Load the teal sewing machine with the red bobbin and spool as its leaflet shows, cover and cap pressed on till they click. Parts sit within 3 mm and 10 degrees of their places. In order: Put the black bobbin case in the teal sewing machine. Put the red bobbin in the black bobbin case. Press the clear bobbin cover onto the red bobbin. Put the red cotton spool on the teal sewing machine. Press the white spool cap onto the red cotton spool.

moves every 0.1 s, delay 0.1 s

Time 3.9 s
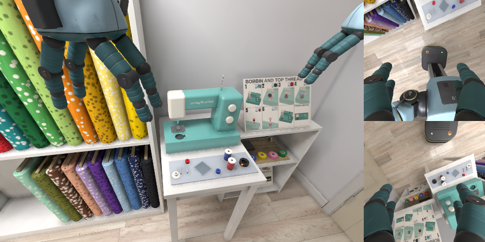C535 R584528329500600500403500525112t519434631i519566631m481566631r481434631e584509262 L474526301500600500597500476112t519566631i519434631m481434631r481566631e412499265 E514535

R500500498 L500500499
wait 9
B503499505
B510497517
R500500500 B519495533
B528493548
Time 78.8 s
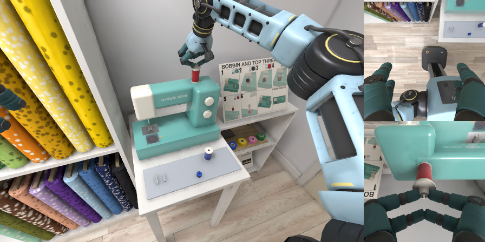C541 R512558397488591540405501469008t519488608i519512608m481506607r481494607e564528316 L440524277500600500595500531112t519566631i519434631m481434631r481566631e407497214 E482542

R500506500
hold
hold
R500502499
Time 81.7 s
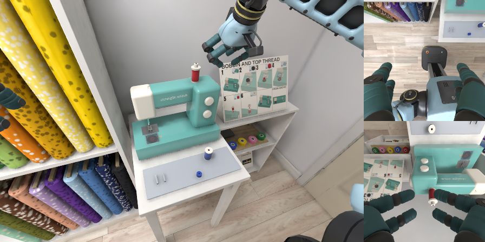C541 R531544364488590541405501469027t519478609i519521609m481521609r481479609e595525301 L440524277500600500595500531112t519566631i519434631m481434631r481566631e407497214 E482542

hold
hold
hold
hold
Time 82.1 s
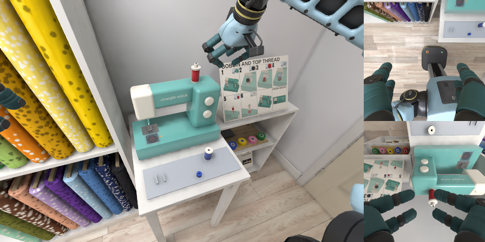C541 R531544363488591540405501469027t519478609i519521609m481521609r481479609e595525301 L440524277500600500595500531112t519566631i519434631m481434631r481566631e407497214 E482542

hold
hold
hold
hold
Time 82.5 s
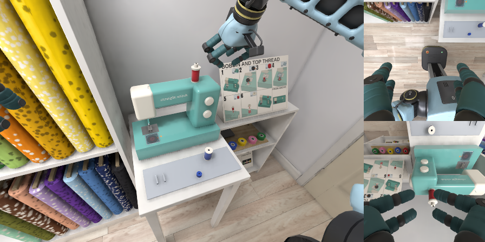C541 R531544363488591540405501469027t519478609i519521609m481521609r481479609e595525301 L440524277500600500595500531112t519566631i519434631m481434631r481566631e407497214 E482542

done
